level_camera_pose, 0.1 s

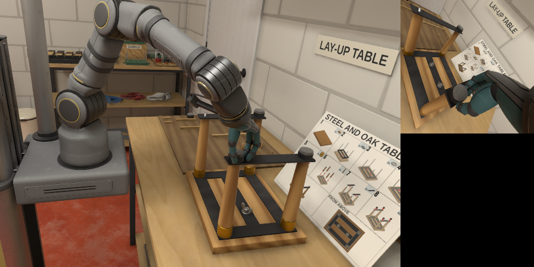R 118 314 603, -1 100 -1, 79 1 62, 25, tips 13 22 104, 20 61 105, 5 58 105. Base. Camera 571, 4 40 92, 100 -9 0
R530578401499600499579501562025t500500500i500500500m500500500 B500500500

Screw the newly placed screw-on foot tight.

R529578401499600500600501505000t502518494i499490498m500492497
